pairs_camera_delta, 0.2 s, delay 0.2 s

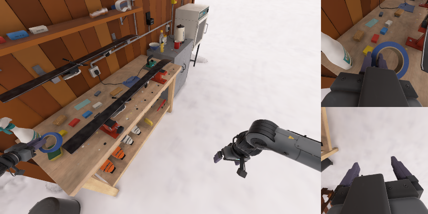R 336 276 606, 0 66 76, 99 8 -7, 94. L -675 192 667, 3 -32 95, 98 18 3, 21. Base. Camera 777, 0 -65 -76

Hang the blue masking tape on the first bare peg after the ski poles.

R: position x=+0 y=+0 z=+0 | L: position x=-21 y=+44 z=-44 rotation rx=+15.4 ry=-5.8 rz=-5.1 grip=-21 | base forward=+0 left=+0 turn_left=+0.0
